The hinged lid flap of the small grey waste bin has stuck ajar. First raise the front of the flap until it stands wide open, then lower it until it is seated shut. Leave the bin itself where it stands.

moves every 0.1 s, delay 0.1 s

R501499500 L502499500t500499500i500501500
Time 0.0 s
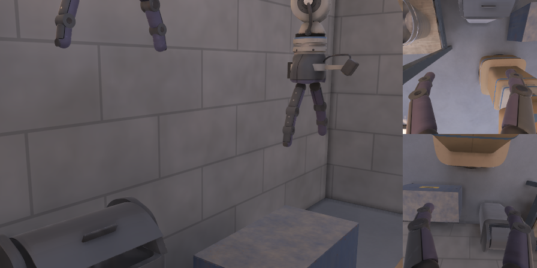C510 R550535433500600500435500424126t500426646i500574647e590449467 L474495375500600500564500576126t500575646i500426647e513428335

L501502502t500488500i500512500
L499507506501500501500
L497514511502500503500t500490500i500511500
L496521515503501504500t500495501i500510502
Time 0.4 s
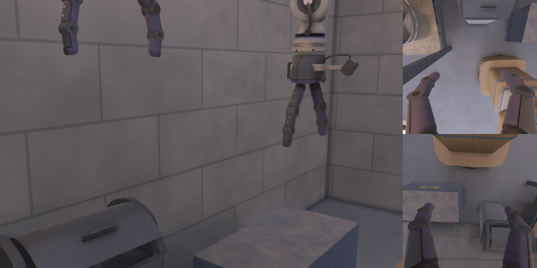C510 R550535433500600500435500424126t500426646i500574647e590449467 L473499377499600501565500576108t500563646i500438647e510430334

L495528520504501504500t500501500i500502500
L494534525505501505500t500501499
L493538528505500506500t500500499
L493539529505500506500t500490501i500515501e477527509
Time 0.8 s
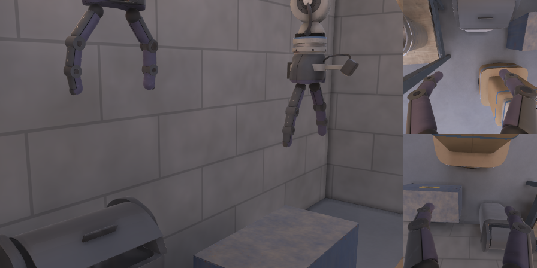C510 R550535433500600500435500424126t500426646i500574647e590449467 L470513387492599507565500576105t500562646i500441647e503437334

L493539529505501506500t500498500i500501500e478529511
L492539528506501506500t500501500i500497499e479531513
L492539528506501506500
L492538528506501506500e484530516
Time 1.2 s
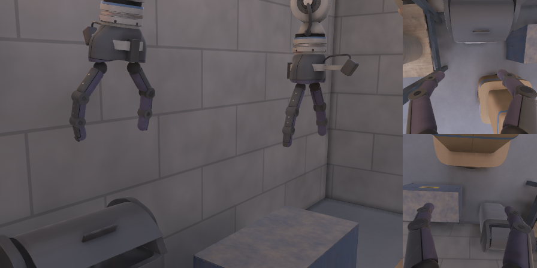C510 R550535433500600500435500424126t500426646i500574647e590449467 L466530399485598514566500575102t500560646i500442647e495449340

L492539528505501506500e485533517
L491540528505501506500e488532519
L491540527505501506500e492529521
L491539526506501507500e494528519
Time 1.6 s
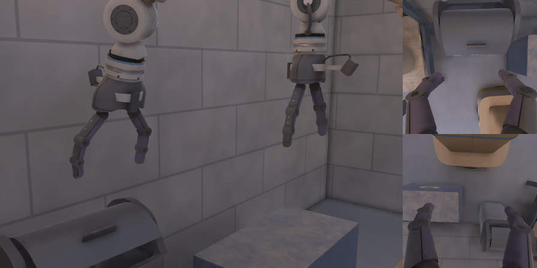C510 R550535433500600500435500424126t500426646i500574647e590449467 L463545410478596519567500575104t500561646i500440646e491458345

L492537523505501506500
L492533519505501505500e495531514
L494525514504501505500e496528508
L496518510503501504500
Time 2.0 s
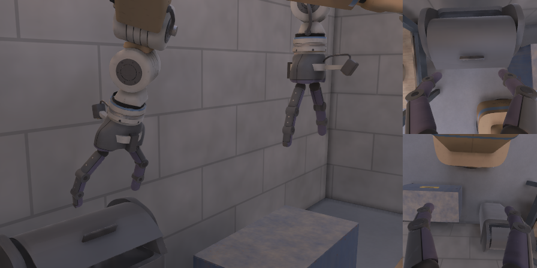C510 R550535433500600500435500424126t500426646i500574647e590449467 L459561420471592527567500574104t500561646i500440646e488472353

L498510506
hold
L501499500
hold
hold
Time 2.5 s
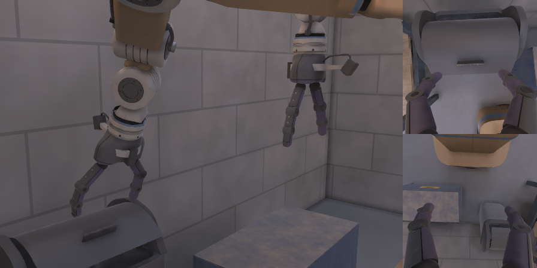C510 R550535433500600500435500424126t500426646i500574647e590449467 L458564422470591528568500573104t500561646i500440646e488475354

hold
hold
L502497500
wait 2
L501497499
hold
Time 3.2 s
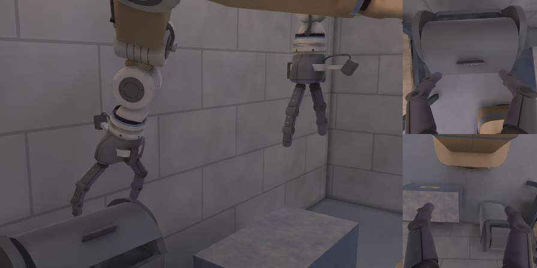C510 R550535433500600500435500424126t500426646i500574647e590449467 L458564422470591528568500573104t500561646i500440646e488475354

L501499500t500494500i500505500
L500505502
L498512504i500506500
L496519506i500504500
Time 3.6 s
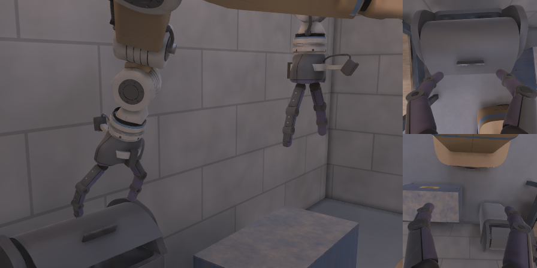C510 R550535433500600500435500424126t500426646i500574647e590449467 L458567422470591528568500573094t500556646i500444646e488476355

L494525507
L494524507t500499500
L495519506i500505501
L496514504t500494501i500512501
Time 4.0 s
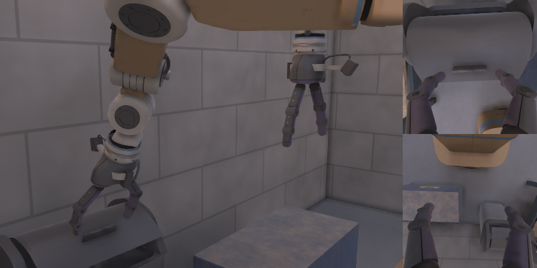C510 R550535433500600500435500424126t500426646i500574647e590449467 L455577425470591528568500573090t500555646i500447647e490484360

L498509503t500499500i500503500
L499504501i500497500
hold
hold
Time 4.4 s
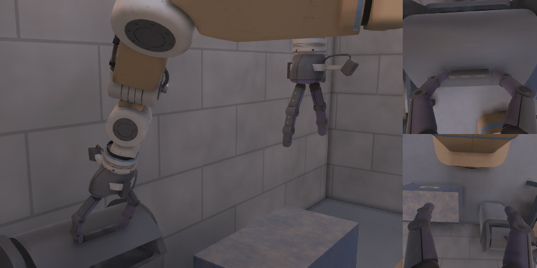C510 R550535433500600500435500424126t500426646i500574647e590449467 L454580426470591528568500573087t500553646i500449647e490486362

hold
Lt500493500i500505500
Lt500488500i500511500
Lt500493500i500505500
Lt500498500i500503500
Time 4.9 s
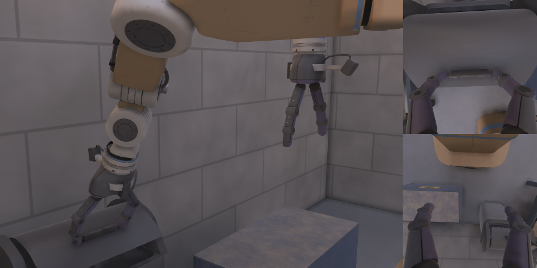C510 R550535433500600500435500424126t500426646i500574647e590449467 L454580426470591528568500573074t500545646i500454647e490486362

Lt500497500i500507500
Lt500493499i500511499
L501497500t500492499i500512499
L501493500t500489499i500514498
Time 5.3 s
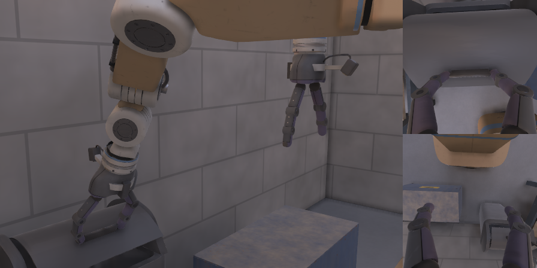C510 R550535433500600500435500424126t500426646i500574647e590449467 L454580426470591528568500573071t500544646i500457647e490486362

L501488501t500489499
L499483502
L498478503
L496476505i500515498
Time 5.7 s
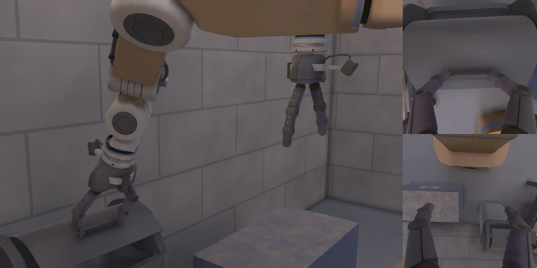C510 R550535433500600500435500424126t500426646i500574647e590449467 L453575427470591528568500573070t500543646i500457647e490483362

L494477506
L494481506
L495484506
L496488505
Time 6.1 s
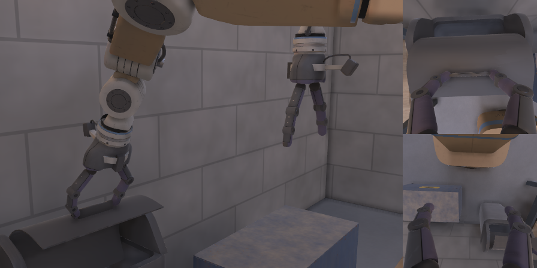C510 R550535433500600500435500424126t500426646i500574647e590449467 L450567429470591528568500573070t500543646i500457647e491479364

L497491504
L499494502
hold
hold
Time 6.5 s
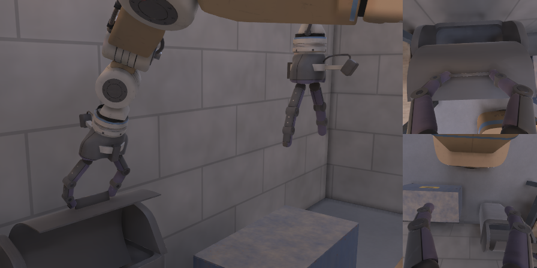C510 R550535433500600500435500424126t500426646i500574647e590449467 L449565430470591528568500573070t500543646i500457647e492478365

L504503497
L508510494
L511519491
L511526491
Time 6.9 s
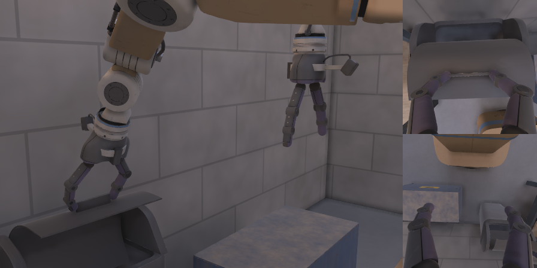C510 R550535433500600500435500424126t500426646i500574647e590449467 L451568429470591528568500573070t500543646i500457646e491480363

L509530492
L506531495
L503527498
L501522500
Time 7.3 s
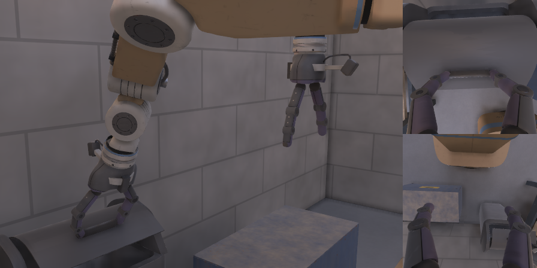C510 R550535433500600500435500424126t500426646i500574647e590449467 L454579426470591528568500573070t500543646i500457646e490486362

L500516501
L500511501
L500507500
L500504500
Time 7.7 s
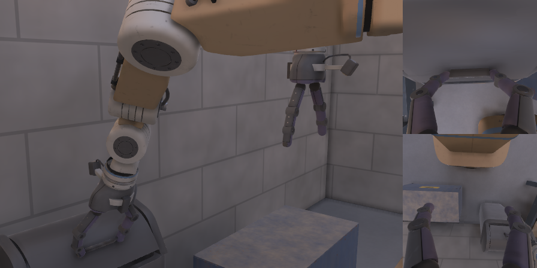C510 R550535433500600500435500424126t500426646i500574647e590449467 L453588427470591528568500573070t500543646i500457646e491493364

L501502500
L501501500
hold
hold
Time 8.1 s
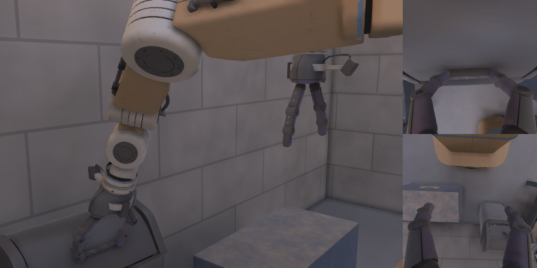C510 R550535433500600500435500424126t500426646i500574647e590449467 L453589427470591528568500573070t500543646i500457646e492494365

hold
L502497499
L502496499
L502495499
L502495499
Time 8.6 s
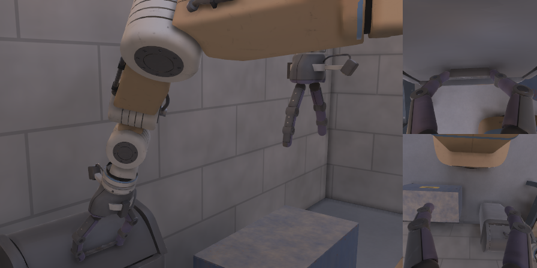C510 R550535433500600500435500424126t500426646i500574647e590449467 L453589427470591528568500573070t500543646i500457646e492493365

L502496499
hold
hold
L501499500
L501501500
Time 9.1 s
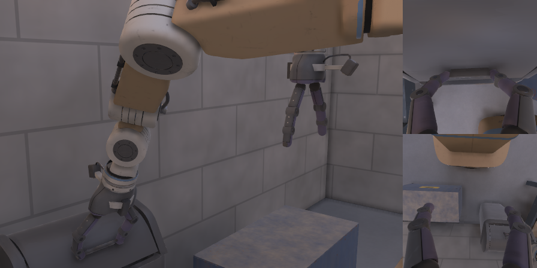C510 R550535433500600500435500424126t500426646i500574647e590449467 L453588427470591528568500573070t500543646i500457646e492493364

L501502500
L501501500
L501500500
hold
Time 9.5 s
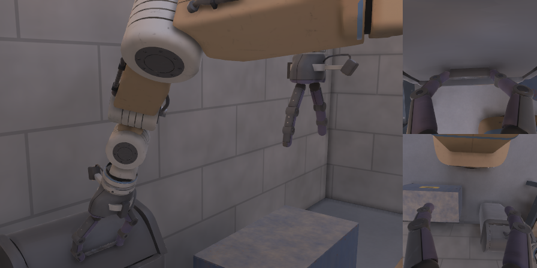C510 R550535433500600500435500424126t500426646i500574647e590449467 L453589427470591528568500573070t500543646i500457646e492494365

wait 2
Lt500495500i500507500
Lt500501500i500501500
L502497499t500502500i500498500
L502496498t500504500i500496500
L502491498t500511500i500490500
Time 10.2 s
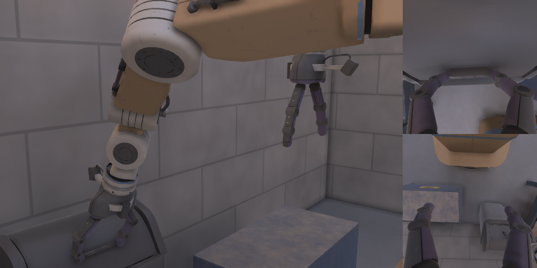C510 R550535433500600500435500424126t500426646i500574647e590449467 L453589427470591528568500573073t500545646i500455646e492494365

L503486498t500522500i500478500
L504481497t500527500i500477501
L505476495t500518500i500480500
L506469495
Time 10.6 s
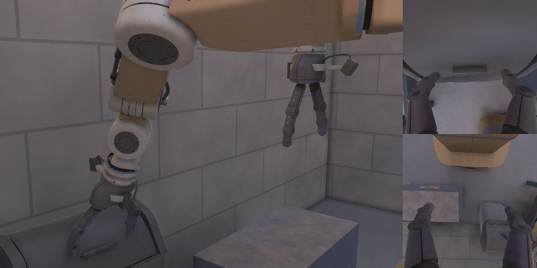C510 R550535433500600500435500424126t500426646i500574647e590449467 L454582426470591528568500573126t500573646i500430647e490488361

L506462495t500502499
L507456495
L507452495t500501500
L505458496
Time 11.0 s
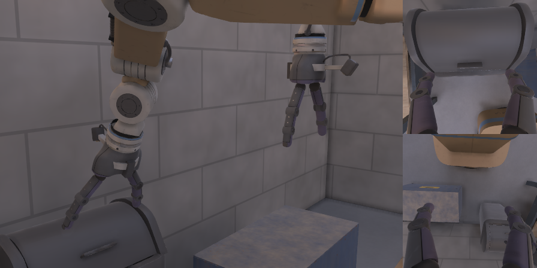C510 R550535433500600500435500424126t500426646i500574647e590449467 L457565424470591528568500573126t500575646i500425647e489476356

L503468498
L502483499
L501493500
hold
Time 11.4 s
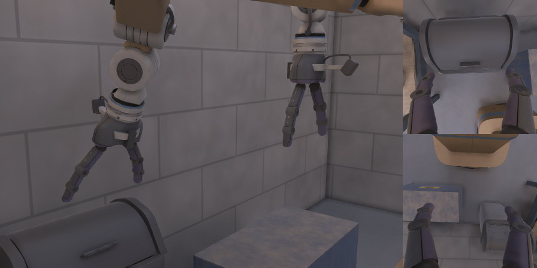C510 R550535433500600500435500424126t500426646i500574647e590449467 L457557423470591528568500573126t500575646i500425647e489472354

hold
hold
hold
hold
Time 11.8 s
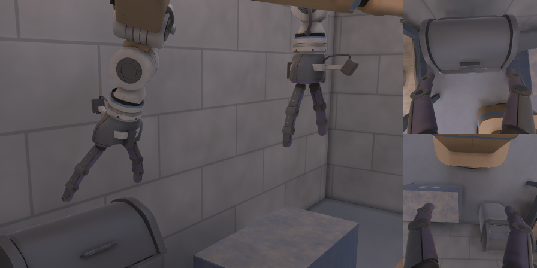C510 R550535433500600500435500424126t500426646i500574647e590449467 L457557423470591528568500573126t500575646i500425647e489471354

hold
hold
hold
hold
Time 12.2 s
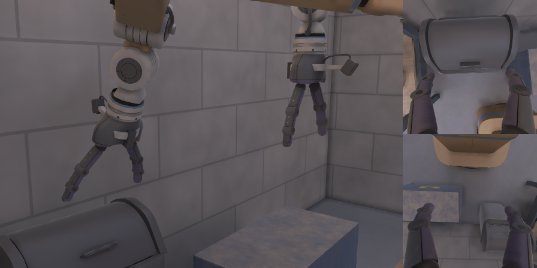C510 R550535433500600500435500424126t500426646i500574647e590449467 L457557423470591528568500573126t500575646i500425647e489472354

done
